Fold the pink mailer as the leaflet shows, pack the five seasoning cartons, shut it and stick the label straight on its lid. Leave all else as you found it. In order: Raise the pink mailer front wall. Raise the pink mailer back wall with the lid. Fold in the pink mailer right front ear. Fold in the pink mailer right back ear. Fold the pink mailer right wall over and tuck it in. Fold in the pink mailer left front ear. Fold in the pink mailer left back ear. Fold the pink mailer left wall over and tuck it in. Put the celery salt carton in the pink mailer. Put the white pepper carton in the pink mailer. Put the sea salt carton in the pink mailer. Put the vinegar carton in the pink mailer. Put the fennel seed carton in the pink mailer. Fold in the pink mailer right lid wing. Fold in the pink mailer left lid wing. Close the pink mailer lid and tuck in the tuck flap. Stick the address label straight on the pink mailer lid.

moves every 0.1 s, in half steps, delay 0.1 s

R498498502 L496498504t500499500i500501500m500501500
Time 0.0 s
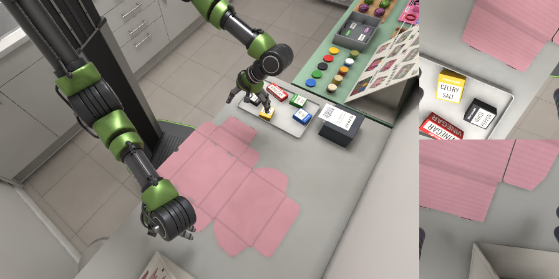C561 R449691281500600500595500469126t500425646i512574647m488574647e415615344 L517681386500600500405500530126t500575645i512426647m488426647e475592436

R518492494492502494500 L496500500496508496500t500491500i500509500m500509500
R546484482478504484500 L494506492490520490500t500488500i500512500m500512500
R582470480468514478500 L490512478480540482500t500489500i500511500m500511500
R608456488464526474500 L488518464474560474500t500489500i500511500m500511500
R624442500464534472500 L482518458472574468500t500489500i500511500m500511500
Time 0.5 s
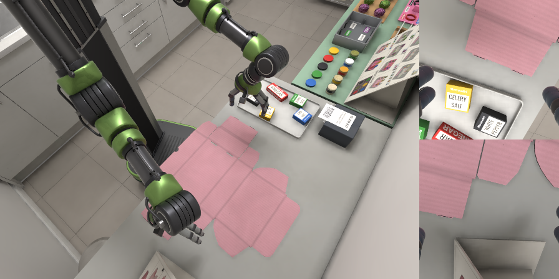C561 R458688278508599488593488466126t500425646i512574647m488574647e415615345 L517683383506600493410509544106t500563646i512439647m488439647e471596437

R628434514468540470500 L478514456472580466500t500489500i500511500m500511500
R624430526474542470500 L472506460476584466500t500489500i500511500m500511500
R618426536478542468500 L466498466480586466500t500489500i500511500m500511500
R612426546484542468500 L458492474484588466500t500489500i500511500m500511500
R606424554488542468500 L452486482490588466500t500489500i500511500m500511500
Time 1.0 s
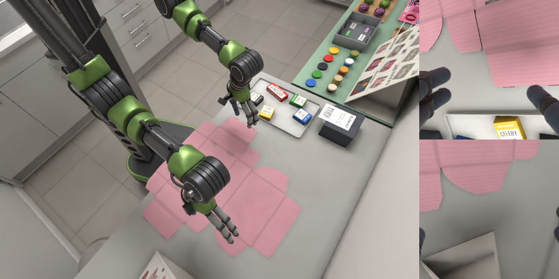C561 R485674281520590463574461446126t500425646i512574647m488574647e421615350 L512685373517593467456537582073t500545646i512456647m488456647e457608443

R600424564492542468500 L450482492494586466500t500489500i500512500m500512500
R594424574496542470500 L446476502500586466500t500488500i500512500m500512500
R586426582500542472500 L444472512504586466500t500488500i500512500m500512500
R580428590506542472500 L444466520510586464500t500491500
R572430600510540474500 L446462530514584464500t500490497i500508498m500508498
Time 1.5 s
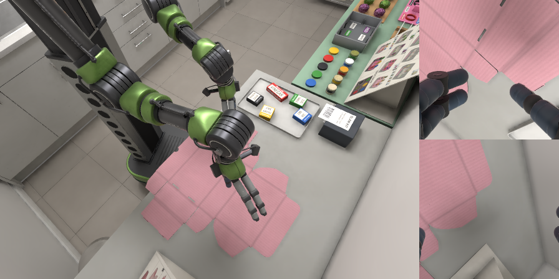C561 R506658295526583451544445429126t500425646i512574647m488574647e426615355 L501680372514588455523541588038t500528646i512473647m488473647e443618453

R566430606514540474500 L448458538518580462500t500496500i500504500m500504500
R560430614516538476500 L452452550524578460500t500492498i500506499m500506499
R554430620520538476500 L456446558528576458500t500483494i500513496m500513496
R546432628524536478500 L460438566532572458500t500496499i500503499m500503499
R538434634526536480500 L464432574534568456500t500506502i500497501m500497501
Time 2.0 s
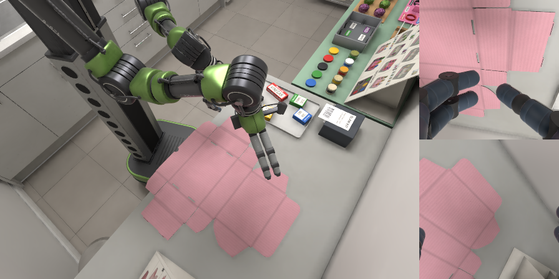C561 R520643319526584453510449415126t500425646i512574647m488574647e430614361 L491670381514591462578513561010t500512642i512485644m488485644e431624467

R530436642530534484500 L470424582538564454500
R522436646534532488500 L476416588542560452500
R514436652536528490500 L482404594544556450500i500499501m500499501
R504436656538526494500 L486396598548550450500
R493436660540524498500 L490384604550544448500
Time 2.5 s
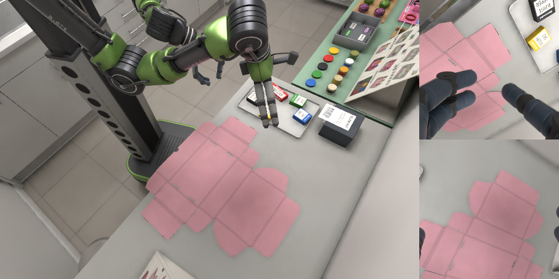C561 R525630350525591466484469406126t500425646i512574647m488574647e433614369 L486653399533592480594471518025t500521645i512479646m488479646e422627484

R483436662544522502500 L492374608552540446500
R478442648540518504500 L494378600546532450500
R476452622534514504500 L496394584538524458500
R480468582524508504500 L498428558526514472500
R488482542 L500462530
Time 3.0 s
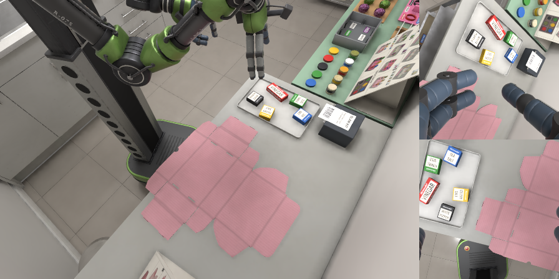C561 R522618381521597489470495405126t500425646i512574647m488574647e435614376 L485628420560580497578440480025t500522645i512480647m488480647e417625502

L500486510506502494500
hold
hold
hold
hold
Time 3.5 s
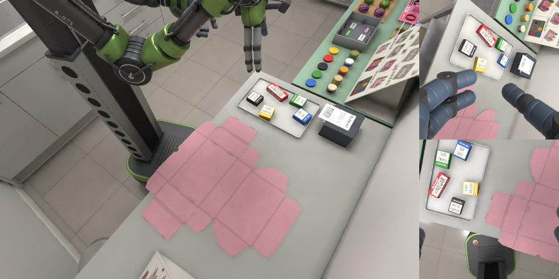C561 R521617384519598493470499405126t500425646i512574647m488574647e436613377 L485625423564577499575438476025t500522645i512480647m488480647e416625505

hold
R496498502 L494500500
R494498502 L494500500
hold
R496498500
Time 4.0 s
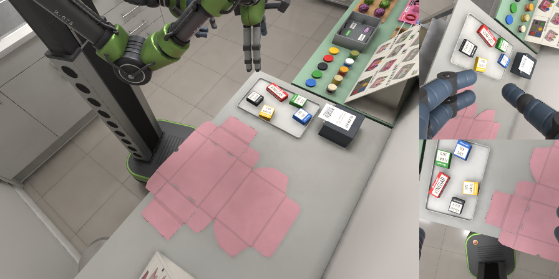C561 R521617385520598492470499405126t500425646i512574647m488574647e436613377 L485625423563577499575438476025t500522645i512480647m488480647e416625505

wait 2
B500499499
B498496490
B495490475
B493484459
B490479446
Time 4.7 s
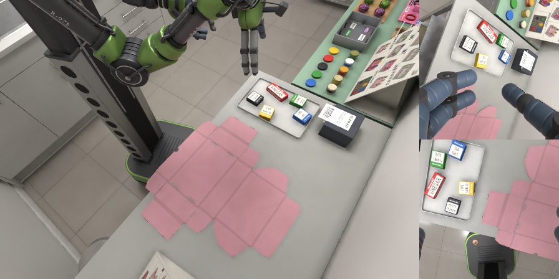C561 R516617377519598491465498406126t500425646i512574647m488574647e428614370 L483625417563577496574438472025t500522645i512480647m488480647e418625500

B488476437
B487474432
B487474432
B488476438
B490480447
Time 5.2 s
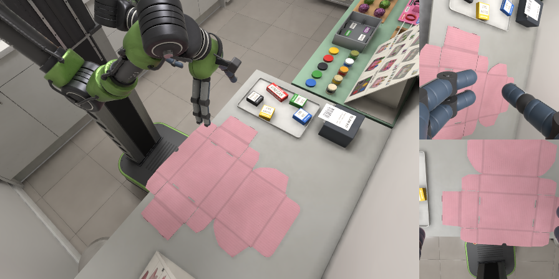C561 R489617339517598488446499416126t500425646i512574647m488574647e405614355 L464625385561577483566438457025t500522645i512480647m488480647e420625484

B493485459
B496490475
hold
hold
hold
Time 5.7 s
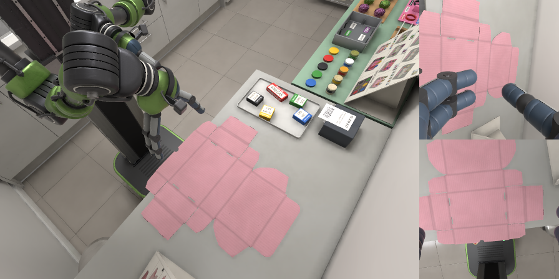C561 R469616321515598486435499424126t500425646i512574647m488574647e388613347 L451625370559577475560438449025t500522645i512480647m488480647e420625473

hold
hold
hold
hold
hold
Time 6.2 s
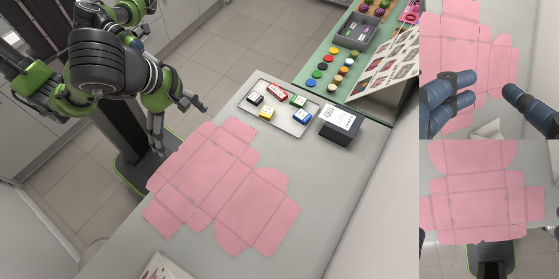C561 R470616322515598485435499424126t500425646i512574647m488574647e389614347 L452625371558577475560438449025t500522645i512480647m488480647e420625473

L500498502
hold
hold
hold
hold
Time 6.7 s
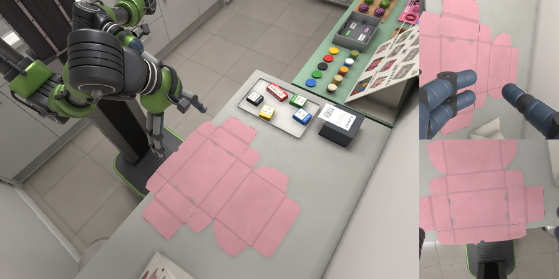C561 R470617321515598486435499424126t500425646i512574647m488574647e389614347 L452625371558577475560438449025t500522645i512480647m488480647e420625473

R496502500 L496502500
R498508500e500508500 L498508500e500510498
R498518502e502518500 L498518502e500520498
R498528502e502530498 L500528502e500532498
R498538502e502540498 L498538502e500542498
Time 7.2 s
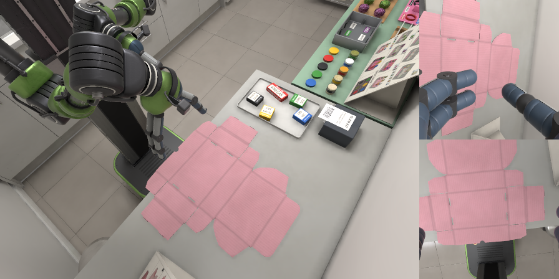C561 R470618321515598486435499424126t500425646i512574647m488574647e388615347 L452626371558577475560438449025t500522645i512480647m488480647e420626473

R498548502e500548500 L498548502e500548500
R498558502e498554500 L498558502e500552502
R498564500e496556502 L498564500e500552504
R498558500e498554500 L498560500e500552502
R498552500e500552500 L498554502e500552500
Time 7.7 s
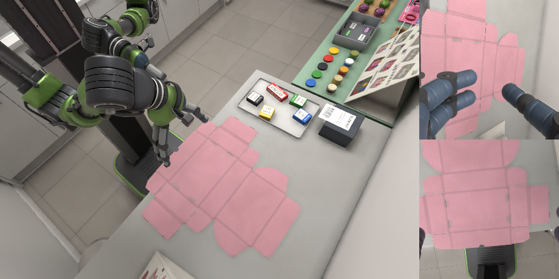C561 R470630321515598486435499424126t500425646i512574647m488574647e388627348 L452639371558577475560438449025t500522645i512480647m488480647e420638474

R498550502e502552500 L498550502e500552498
R498550502e502552500 L498550502e500554498
R498552502e500552500 L498552500e500554498
R498550502e502552500 L498550500e500554498
R498552500e500552500 L498552500e500552500
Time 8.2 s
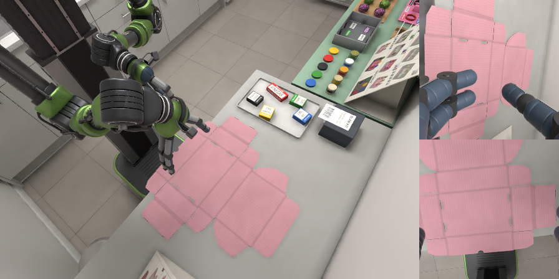C561 R470641321515598486435499424126t500425646i512574647m488574647e388636348 L452649371558577475560438449025t500522645i512480647m488480647e420647474

R498550500e502550500 L498550502e500552500
R498548500e502550498 L498550502e500552500
R498550502e502552500 L498552502e500552500
R498550502e502552500 L498550502e500554498
R498552502e500554500 L498552502e500554498
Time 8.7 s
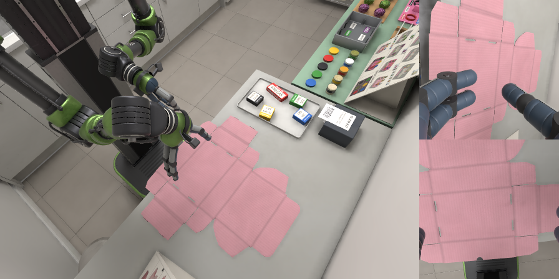C561 R470652321515598486435499424126t500425646i512574647m488574647e388648348 L452660371558577475560438449025t500522645i512480647m488480647e420658474

R498554502e500554500 L498554500e500554498
R498552502e502552500 L498552500e500554498
R498552500e500552500 L498552500e500554498
R498550500e502552498 L498550502e500552500
R498550500e502552498 L498552502e500552500
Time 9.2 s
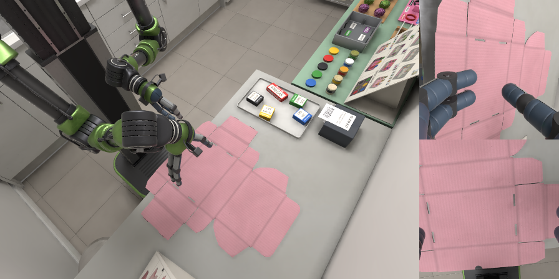C561 R470663322515598486435499424126t500425646i512574647m488574647e388659348 L452672371558577475560438449025t500522645i512480647m488480647e420669474

R498550502e502552500 L498550502e500552500
R498550502e500552500 L498550502e500552498
R498550502e500552500 L498550500e500552498
R498550500e502550500 L498550500e500552498
R498550500e500552500 L498550500e500552498
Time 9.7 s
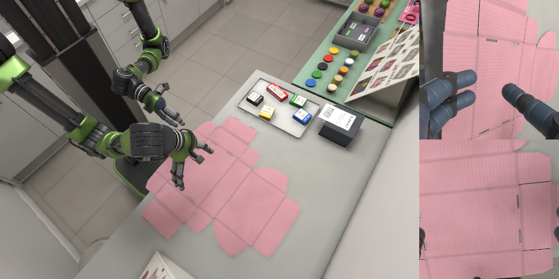C561 R470674322515598486435499424126t500425646i512574647m488574647e388670348 L452683371558577475560438449025t500522645i512480647m488480647e420681474

R498550500e500552500 L498552502e500552500
R498548502e502550498 L498548502e500552498
R498540502e506548498 L498540502e498554496
R498530502e508540496 L498530500e498546494
R498518502e506526498 L498520500e498532494
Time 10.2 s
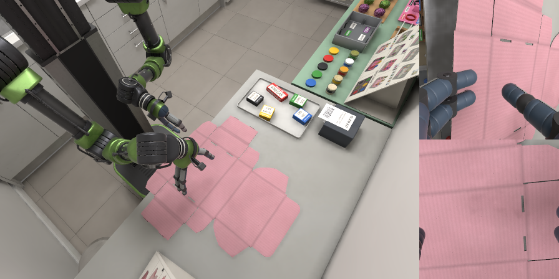C561 R470685321515598486435499424126t500425646i512574647m488574647e388681347 L452693371558577475560438449025t500522645i512480647m488480647e420692474

R498510500
hold
hold
hold
hold
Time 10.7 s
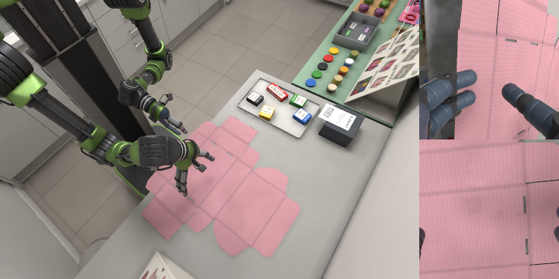C561 R470687321515598486435499424126t500425646i512574647m488574647e389684347 L452696371558577475560438449025t500522645i512480647m488480647e420696473

R500516504 L498512502
R500532506 L496524504498500498500
R500552508500498500500 L492538504496498496500
R500564508 L490546506496498494500
R498574508 L490552506496498494500
R498576508500498500500 L490554506496498494500
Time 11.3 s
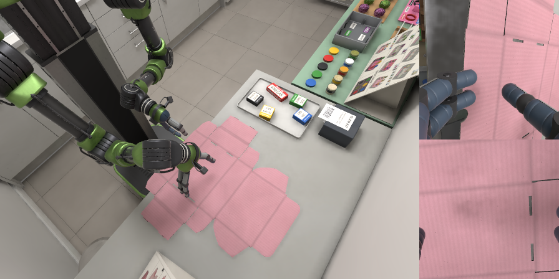C561 R470695322515598486436499423126t500425646i512574647m488574647e385687349 L451701371560576474559436450025t500522645i512480647m488480647e421695476

R498566508 L492546504496498494500
R500552508 L494536504496498496500
R498542506 L496520502
R498536502 L496510502
R498536502
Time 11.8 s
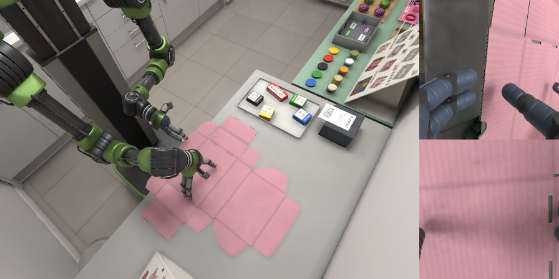C561 R470708324515598486437499423126t500425646i512574647m488574647e380690352 L450710372563573473558433453025t500522645i512480647m488480647e423694478

R498534500
R498532500
R496536500
hold
R496536498m500497502
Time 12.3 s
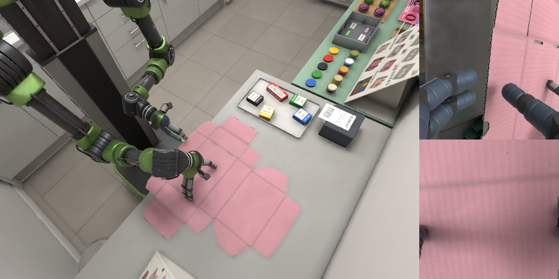C561 R471712324516598485437499423126t500425646i512574647m488576646e379690353 L449710372563573473557433453025t500522645i512480647m488480647e423694478

Rm500496502
hold
Rt500499500m500495502
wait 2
Rm500494503
L506500494
Rt500499499 L506500492
Rm500493503
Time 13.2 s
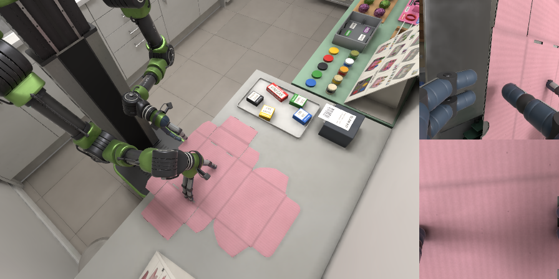C561 R471711324516598485437498423126t500425646i512574647m488576646e379690353 L450710372563573473557433453025t500522645i512480647m488480647e423694478

hold
Rm500492503
hold
Rt500499500
Rt500499500m500492503 L502502498
Rm500491503 L506506498
L510512496498500498500
Rm500491503 L514518494498502496500
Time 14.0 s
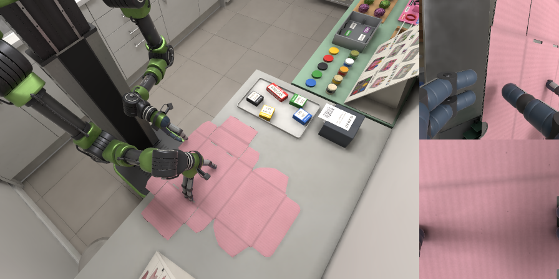C561 R471712324515598485437498423126t500424645i512574647m488575646e379690353 L450711372563573473557433453025t500522645i512480647m488480647e423694478

L518522492498502496500
Rm500490503 L524518488498502496500
Rm500490504 L526510482
L522490482500500500500
L514470488502500502500
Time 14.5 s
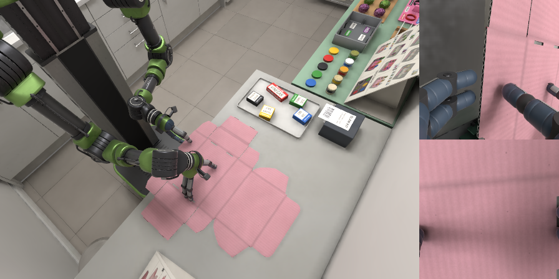C561 R470712324515598485437498423126t500424645i512574647m488575646e379690353 L454714370565571471555431454025t500522645i512480647m488480647e421694479

Rt500500501m500489504 L510454490502500504500
L510448490504500506500
Rm500489504 L514446488504500506500
L518448484506500506500i500505498
Rt500501500m500488505 L526452482502496506500m500503499
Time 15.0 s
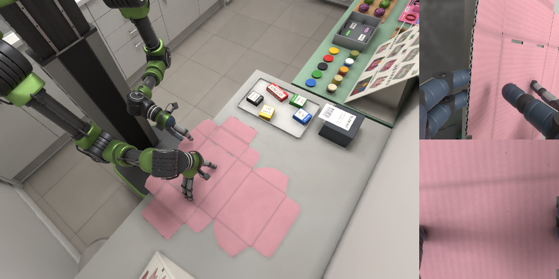C561 R470712324515598485437498423126t500424646i512574647m488575646e379690353 L457705368562573473558434452029t500522645i512475648m488477648e419695475

L532458482496492506500i500507497m500504498
L536464480490488504500i500508498m500505498
Rt500501500 L540470480488488502500i500508498m500506498
Rt500501500 L532480484492490502500m500507498
Rm500487504 L520490490i500507498m500508498
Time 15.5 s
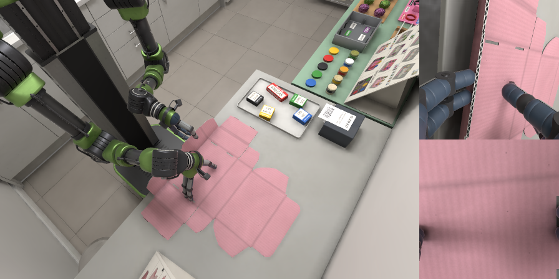C561 R470712324515598485437498423126t500424645i512574647m488575646e379690353 L463696364561574473563434459027t500522645i512479647m488476647e417697467

L510498494498498500500m500508498
Rt500502500 Lm500509498
Lm500509498
Rt500502501m500486505 Li500503500
Li500502500m500509498
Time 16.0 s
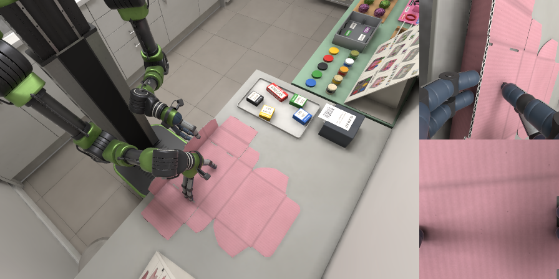C561 R471712324515598484436498423126t500424644i512574647m488575646e379690353 L465695363562574473563433461024t500522645i512482646m488478647e417697465

Rt500503502 L502502498i500501500
Rm500485505 L510502494498496504500i500501500
L524500486496490508500i500499500
L538504472494484514500
L546508454492478518500i500497500
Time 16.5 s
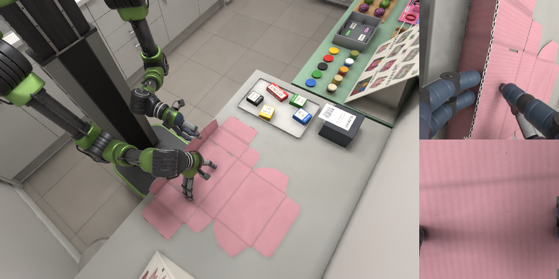C561 R471712324515598484437498423126t500424645i512574647m488575646e379690353 L467695362560576475568435465024t500522645i512482646m488479647e417697461

Rm500484505 L546518440492476520500
L542526432492478520500i500498501m500507498
Rt500504502 L536534440496484516500
L532536456500490512500m500504499
Rm500483505 L524532472m500501500
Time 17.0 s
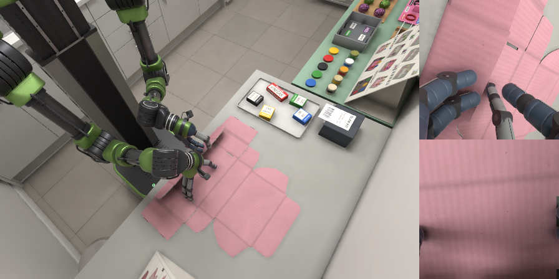C561 R470712324515598485437498423126t500424645i512574647m488575646e379690353 L475699352554582479579443477022t500522645i512479647m488485645e418697446

L516524482502498504500m500499501
Lm500498503
Lm500496504
Rm500482506 Lm500495505
Rt500505502 Lm500494505
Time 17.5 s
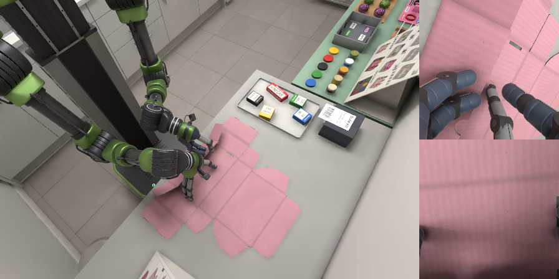C561 R471712324516597484436498423126t500424645i512574647m488575646e379690353 L476701350552583480580445477022t500522645i512479647m488485643e419697443

L508516490m500493505
Rm500481506 Lm500492505
Lm500491506
Lm500489506
Rm500480506 Lm500488506
Lm500487506
L508520488m500486506
Rt500505502m500479506 Lm500485506
Lm500484506
Lm500483506
L508522488
Rm500478507 Lm500482507
Lm500481507
Lm500480507
Rt500506503 L508524488m500479506
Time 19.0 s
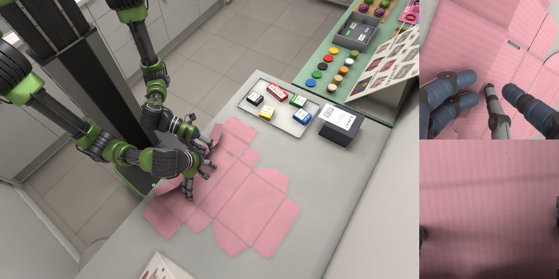C561 R471712324516597484436498423126t500424645i512574647m488575646e379690353 L476700350552583480580445478023t500522645i512479647m488484646e419697443

Rm500477506 Lm500478506
Lm500477506
Rt500506502
L508526488m500476506
Rt500507502m500477506 Lm500475506
Lm500474506
hold
Rm500476506 Lm500473505
Lm500472505
hold
Rm500475506 Lm500471505
Rm500475507 L506528488
Rt500508504 Lm500470505
hold
Rm500474507 Lm500469506
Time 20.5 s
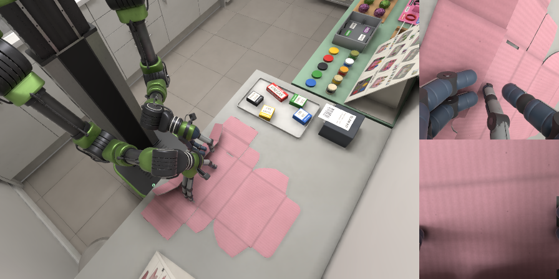C561 R471712324516597484436498423126t500424645i512574647m488575646e379690353 L477700350552583479580445478024t500522645i512479647m488482645e419697442

Rt500508503
Lm500469505
L506526490t500504500i500496500m500464504
Rm500473507 L500514494506500504500t500513501i500487500m500453501
L496502502508500508500t500513500i500487500m500449499
L496494524512498510500m500450497
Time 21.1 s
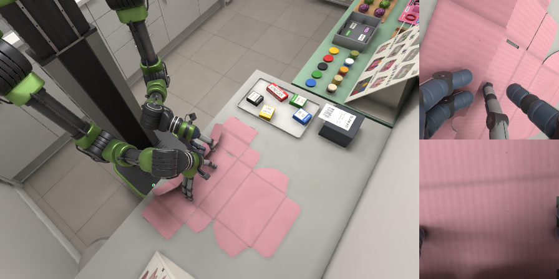C561 R471712324516597484436498423126t500424645i512574647m488575646e379690353 L476699350551584480581446477040t500529646i512472647m488472647e419697442

Rm500473507 L502486546512498512500
Rt500509503m500473507 L510476560512498512500m500501499
Rm500473507 L516470564512500512500m500527502
Rm500472507 L526464558514500514500i500500499m500532502
L538460550512498516500m500524501
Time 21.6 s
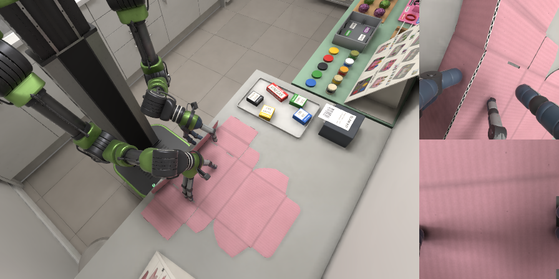C561 R471712324515598484436498423126t500424645i512574647m488575646e379690353 L477695360543589487585455474062t500535645i512465647m488448646e420697443

Rt500510504 L574460538502488526500m500512500
L610462526490474536500m500509500
L636472512478460548500m500507500
L646484498472450558500m500503500
Rm500471507 L646500478468446564500m500499500
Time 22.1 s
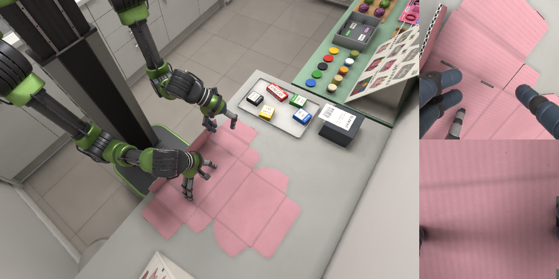C561 R471712324515598484436498423126t500424645i512574647m488575646e379690353 L496688367521597487597478489052t500535645i512465646m488467647e429695432

L646512464466444566500m500499500
Rt500511504 L642520454466444564500
L640526450466442564500
L632530444466442566500
Rm500470507 L622536436466442566500
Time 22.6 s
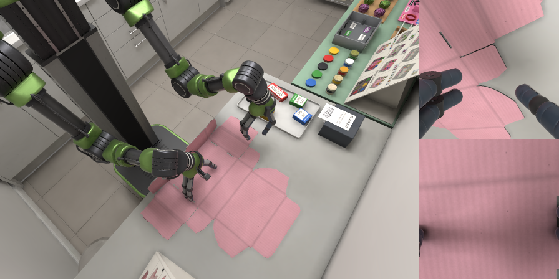C561 R471712324515598485436498423126t500424645i512574647m488575646e379690353 L525691359483592464591528529052t500535645i512465646m488466647e458681419

L594548418468446562500
L564558402472450554500
Rt500511504 L536558404480466536500
L518548418490480518500
Rm500469508 L506532446
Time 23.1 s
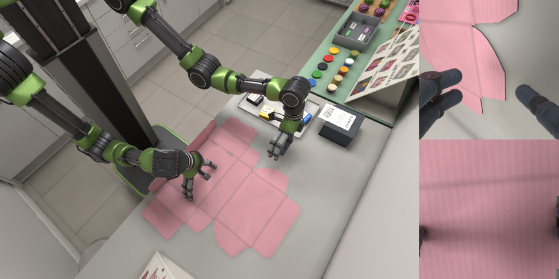C561 R471712324515598485436498423126t500424645i512574647m488575646e379690353 L542701340466571438558568546052t500535645i512465646m488466647e479662412

Rt500512505
hold
Rm500468507
hold
L500502498500500500500
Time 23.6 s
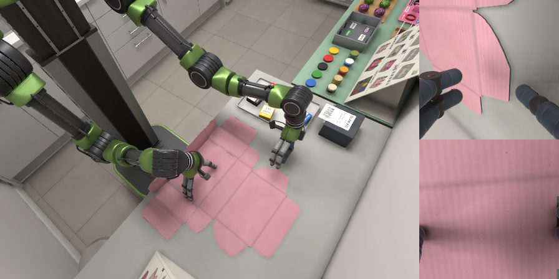C561 R471711324515598485436498423126t500425646i512574647m488575646e379690353 L542702336467571437557568546052t500535645i512465646m488466647e480660411

L496508494
Rt500512504m500467507 L492516490
L488526484
L488530482
L486526482
L486516484
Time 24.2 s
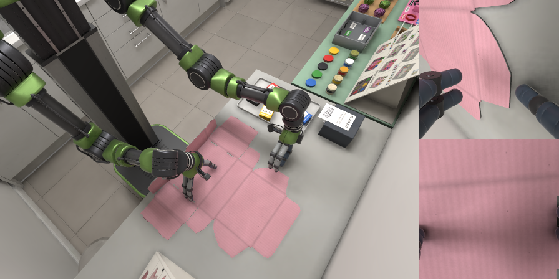C561 R471711324515598485436498423126t500424645i512574647m488575646e379690353 L541706334467570437557568546052t500535645i512465646m488466647e479661410

Rm500467506 L486512484t500503501i500500501
Rm500466506 L486510482
L486508482t500506501
L488508484t500507502
Rt500513504 Lt500508502
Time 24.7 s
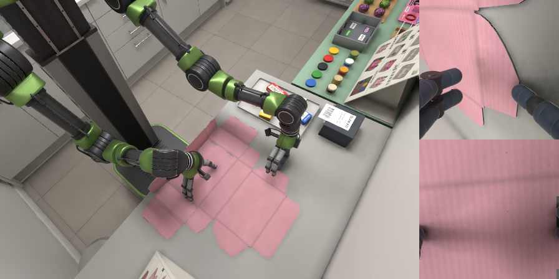C561 R471712324515598485436498423126t500424645i512574647m488575646e379690353 L539707331468571437558567546049t500531645i512465647m488466647e477661409

Rm500465507 L492510490
Lt500507502
L494512492498500502500t500507501
Lt500507501
Rm500464508 Lt500508501
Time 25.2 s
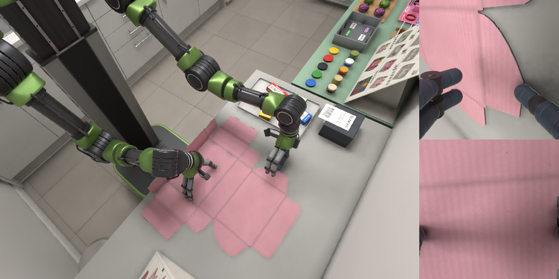C561 R471712324515598485436498423126t500425645i512574647m488575646e379690353 L538706331469571437558567547051t500534645i512465647m488466647e477661408

L494514492
Rt500513505m500463508 L492514490
L490514486
Lt500508501
hold
Rm500462508
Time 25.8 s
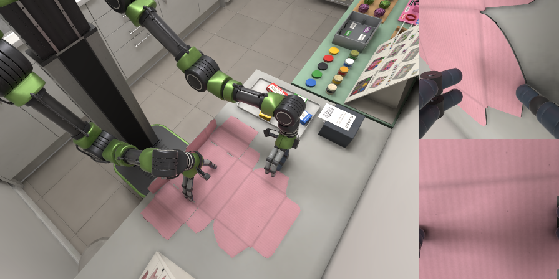C561 R471712324515598485436498423126t500425645i512574647m488575646e379690353 L538706330469572437558566547053t500536645i512465647m488466647e477661408

hold
hold
Rm500462507 L492510490t500505502
Rm500461507 L492504488
L492500488
L494498490t500503501
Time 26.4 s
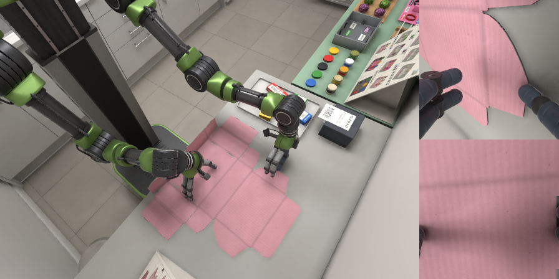C561 R471712324515598485436498423126t500424645i512574647m488575646e379690353 L537705330469572438558566548056t500539646i512465647m488466647e476661408

Rt500514505 L496498490t500501501
Rm500461507 L496496492t500499500
L496492492t500497500
L496490492t500494499
Rm500460507 L496486492500500500500t500492499
